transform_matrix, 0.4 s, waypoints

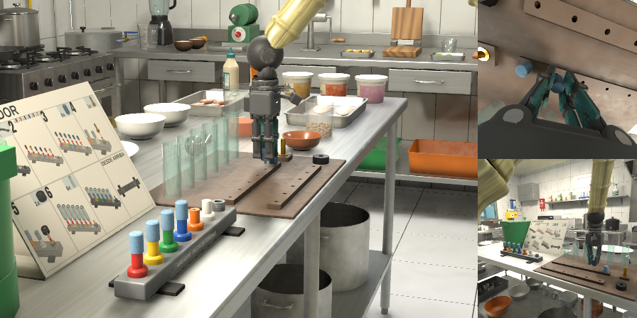R 615 -527 947, 0 1 -100, 40 92 1, 18. Base. Camera 803 1325 1388, -6 -97 -24, -100 7 -1
matrix: -0.918 0.395 -0.004 0.615 0.395 0.918 0.008 -0.527 0.007 0.006 -1.000 0.947; gripper: 0.018
base: 0.000 0.000 0.000

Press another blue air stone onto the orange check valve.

matrix: -0.919 0.395 -0.006 0.633 0.395 0.919 0.007 -0.479 0.009 0.004 -1.000 1.016; gripper: 0.001
